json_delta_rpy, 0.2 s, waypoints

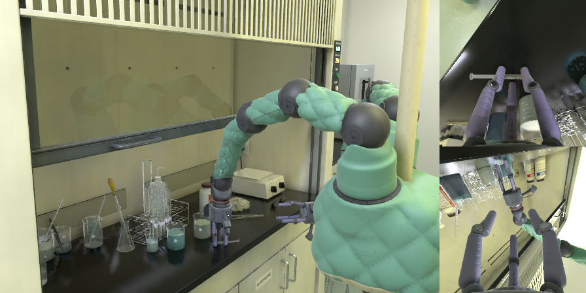R 418 -187 109, 70 72 0, -68 66 -33, 62. L 591 -26 16, 5 -5 -100, 24 97 -3, 32. Camera -242 1191 670, 56 -81 -19, -82 -57 1

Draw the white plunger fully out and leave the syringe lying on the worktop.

{"right": {"position": {"x": 0.2, "y": 0.1, "z": 0.1}, "rotation": {"roll": -0.1, "pitch": -0.1, "yaw": 0.0}}, "left": {"position": {"x": -15.5, "y": -0.4, "z": 27.7}, "rotation": {"roll": 0.0, "pitch": -0.1, "yaw": 0.0}}}
